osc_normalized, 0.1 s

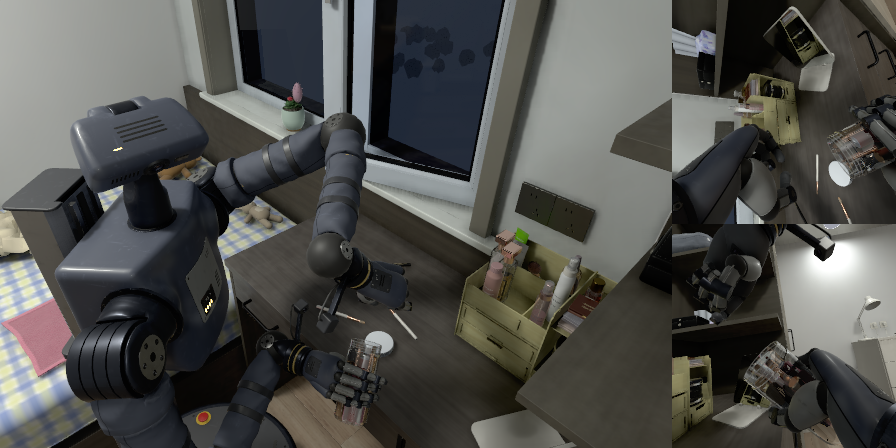R 444 -72 129, 94 -2 -35, 23 -73 64, 36, tips 15 21 125, 20 81 127, 4 63 125, -13 79 122, -28 82 109. L 456 14 247, -2 55 -84, -99 13 11, 6, tips 18 -32 106, 18 -63 108, 6 -44 74, -10 -40 66, -21 -39 59. Base. Camera 403 -620 880, -5 82 -57, 100 6 0

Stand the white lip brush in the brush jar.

[0.000, 0.000, 0.000, 0.000, 0.000, 0.000, 0.58, 0.000, 0.000, 0.000, 0.000, 0.000, 0.000, 0.000, 0.000, 0.000, 0.000, -0.029, -0.006, 0.000, 0.000, 0.000, 0.000, 0.000, 0.000, 0.000, 0.000, 0.000, 0.87, 0.000, 0.000, 0.000, 0.000, 0.000, 0.000, 0.000, 0.000, 0.000, 0.000, 0.000, 0.000, 0.000, 0.000, 0.000, 0.000, 0.000, 0.001]
